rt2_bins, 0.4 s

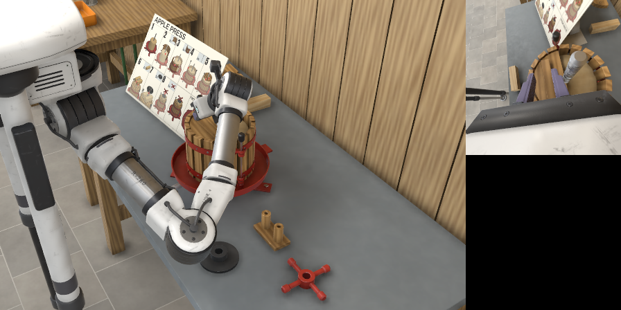R 585 76 255, 2 72 -70, 100 -1 2, 32. Base. Camera 11 -989 1048, 42 67 -61, 85 -53 0

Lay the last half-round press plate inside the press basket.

0 156 98 144 122 129 130 152 128 128 128
